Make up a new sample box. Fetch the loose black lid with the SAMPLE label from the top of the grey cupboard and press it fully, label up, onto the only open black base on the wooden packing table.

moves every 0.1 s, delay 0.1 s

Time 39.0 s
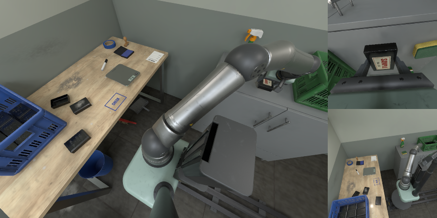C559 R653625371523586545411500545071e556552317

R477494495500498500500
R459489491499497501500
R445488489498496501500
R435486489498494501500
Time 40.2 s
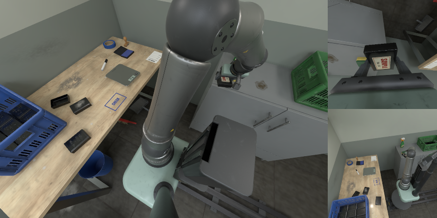C559 R581616370506589546401500511071e512521298

R429504520499480500500
R429504518499480501500
R429504517499479501500
R428503514500478500500
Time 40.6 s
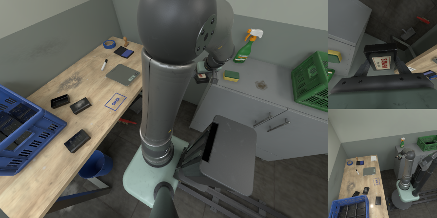C559 R549618378492590544402500482071e503519293

R427504512500478500500
R427503508500478500500
R427503506499478500500
R427502503500477501500
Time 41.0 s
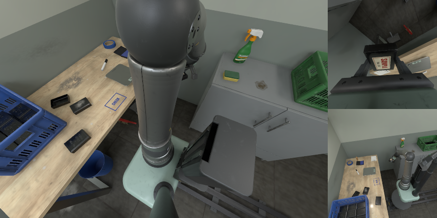C559 R517619383479590539413501451071e498518291

R427501500500477501500
R427501496500477500500
R427500494500477500500
R427500491500477501500
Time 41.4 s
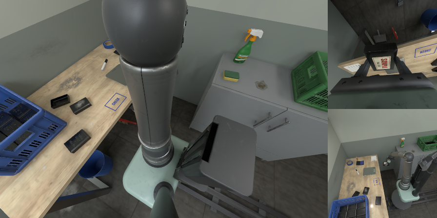C559 R485620383467590529435501424071e495518291

R428500488500477501500
R429499485500477501500
R430499483500478501500
R430498480500478501500
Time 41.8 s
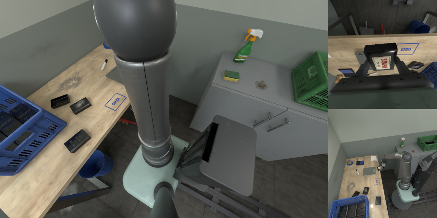C559 R449620377458590513470500405071e491519296

R430499477500479501500e493504516
R432499476500480501500
R433499476500480502500
R432500475500481502500
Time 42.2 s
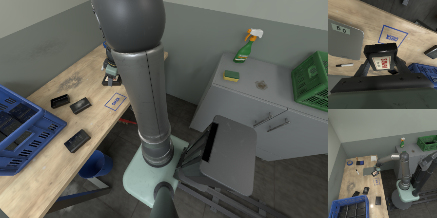C559 R422620368456590501498500400071e488520301

R432501476500482501500
R432504479500484501500
R431507483499486502500
R431511489499487503500
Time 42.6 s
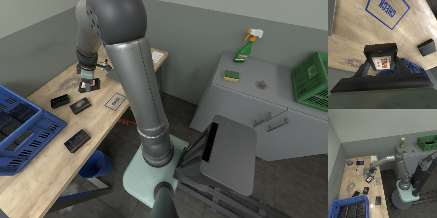C559 R391620358456589489526500403071e478525314

R431515494500489502500
R431519500500491502500
R432521504499493503500
R437522509499495503500
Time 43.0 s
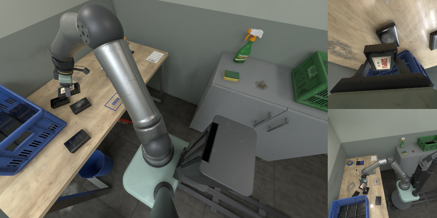C559 R357628355456587479544500410071e454543332

R443521511500497502500
R457517510
R472511508500500501500
R487505505
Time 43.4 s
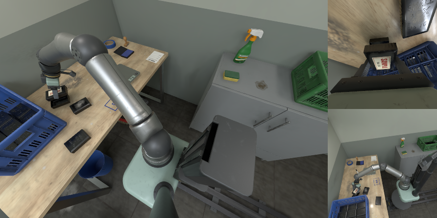C559 R335636358456587476548500412071e439559336

R496502503500500501500
hold
hold
hold
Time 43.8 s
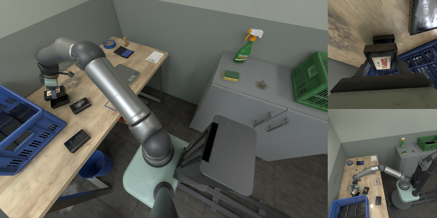C559 R333637359455586476548500412071e438561337

hold
R500500500
R499501499
R498502498500500499500
R498503497499500498500
R498504497
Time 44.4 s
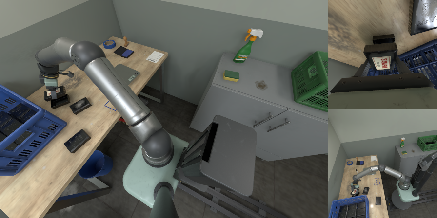C559 R332637359456586476548500412071e437561337

R497504498500499499500
R497504497500499498500
R497505497499500498500
R498505497
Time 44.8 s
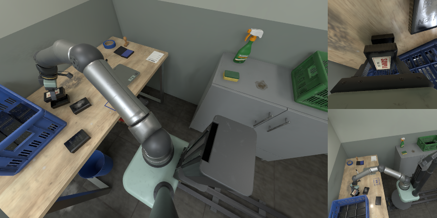C559 R331639357458587475549498413071e435563336

R498504498499500499500
R498504498
R499505498500500499500
R499505498500500499500
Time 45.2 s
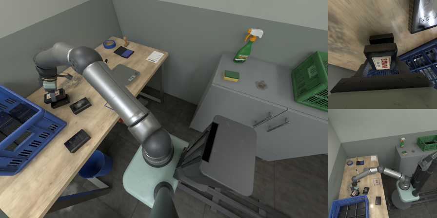C559 R330641356460588473549496413071e433565336

R498506498500499499500
R498506498499499499500
R499505498499500499500
R499504499
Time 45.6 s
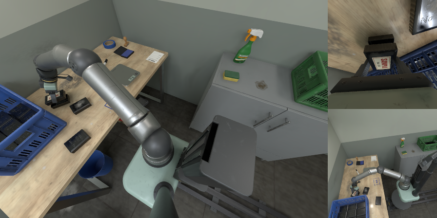C559 R330643355461588473549495413071e432567336

R499505499
R500506500
R500506500
R501504500
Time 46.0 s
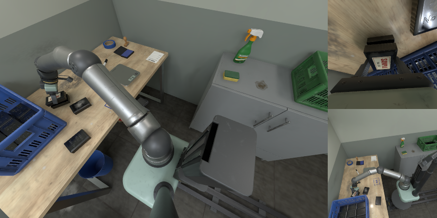C559 R329646355462588472549494413071e431568336

R504502499
R505501499500500500497
R503503499
R500505500
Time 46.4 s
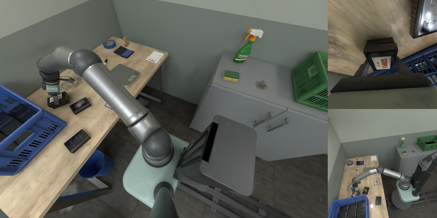C559 R331647355462588472549494413072e432567337

R499505500501500502500
R499505500502500504500
R499504500503500505500
R499505501502500504500
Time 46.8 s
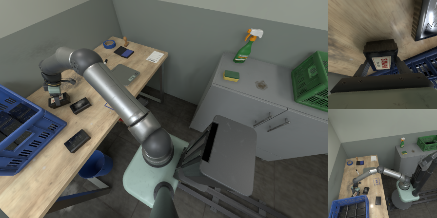C559 R330649355458587474549498413073e433566337

R500505501
R500505500
R499505499
R500505500
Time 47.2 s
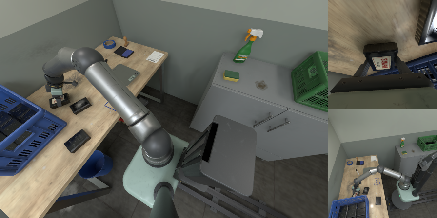C559 R330651355456586475549500413073e434567338

R500505501
R500505500
R500506500
R500508500
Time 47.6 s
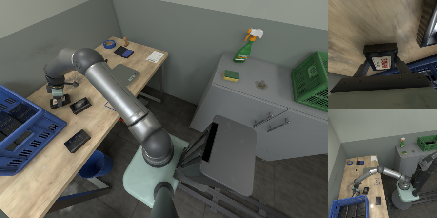C559 R330653355456586475549500413073e433567338

R500510500
R500501500500500500500
hold
hold
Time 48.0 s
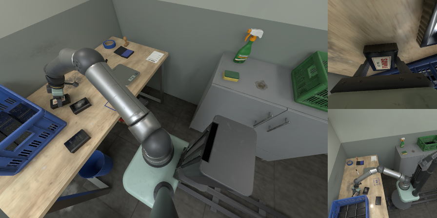C559 R330653355455586475549500413073e434567338

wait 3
R500498500
R500495500
R500493500
R500494500
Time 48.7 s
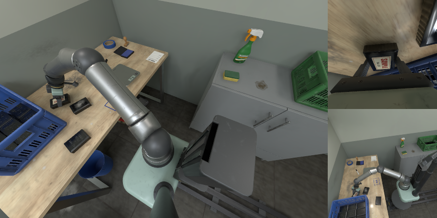C559 R330651355456586475549500413073e434566338

hold
hold
hold
R500503500
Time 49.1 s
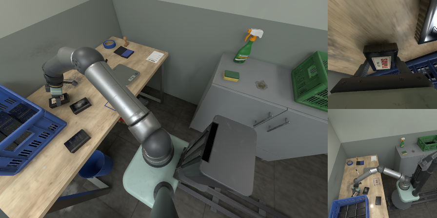C559 R330650355456586475549500413073e434566338

R500506500
R500506500
R500504500500500500519
hold
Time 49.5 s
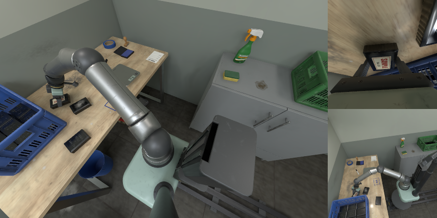C559 R330652355456586475549500413076e434567338

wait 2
R500499500
R501495501
R503490502500500500505
R506481503
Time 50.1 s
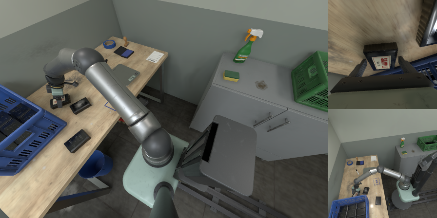C559 R330651355456586475549500413093e434566338

R509473505500500500507
R514466508
R518462511500500500504
R518465510
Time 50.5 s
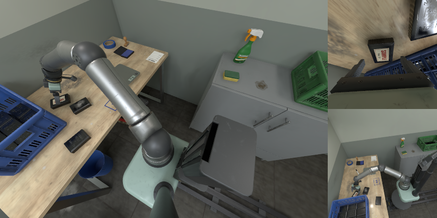C559 R334641357456586475549500413104e439560337

R516472509
R511480506
R507488504
R503495501
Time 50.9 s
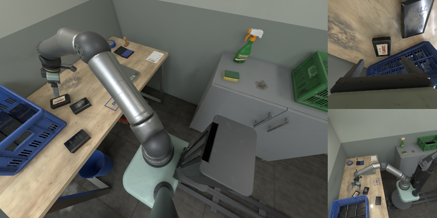C559 R341627361455586475549500413108e446553336

hold
hold
R499500500
hold
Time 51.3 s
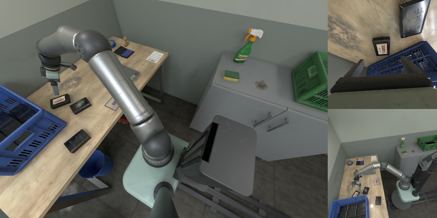C559 R342627361456586475549500413108e446553336

hold
hold
hold
hold
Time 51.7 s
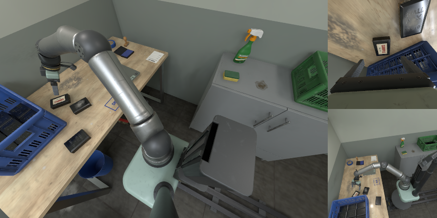C559 R342626361456586475549500413108e446553336

hold
hold
hold
hold
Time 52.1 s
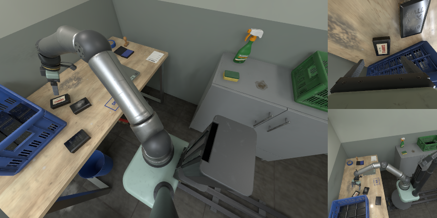C559 R342626361456586475549500413108e446553336

done
